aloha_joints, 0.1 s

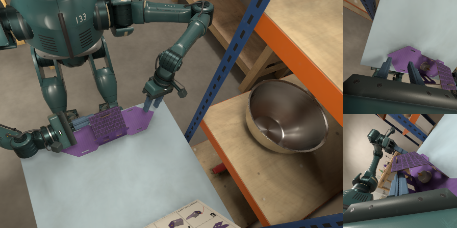R joints 49 36 -53 98 -43 57 -27, 422 11 95, -22 98 -5, 69 12 -71, 1. L joints 115 66 -106 118 -75 73 -111, 422 230 76, 16 -28 -95, 32 -89 32, 44. Torso joints 233. Base. Camera 845 12 824, -42 32 -85, 36 92 16
[2.001, 1.157, -1.857, 2.052, -1.308, 1.268, -1.929, 0.40, 0.863, 0.626, -0.921, 1.707, -0.757, 0.992, -0.471, 0.01, 0.233, 0.000, 0.000, 0.000]

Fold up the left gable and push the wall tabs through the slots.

[1.970, 1.117, -1.875, 1.984, -1.277, 1.308, -2.112, 0.40, 0.852, 0.625, -0.912, 1.705, -0.747, 0.996, -0.486, 0.00, 0.233, 0.000, 0.000, 0.000]
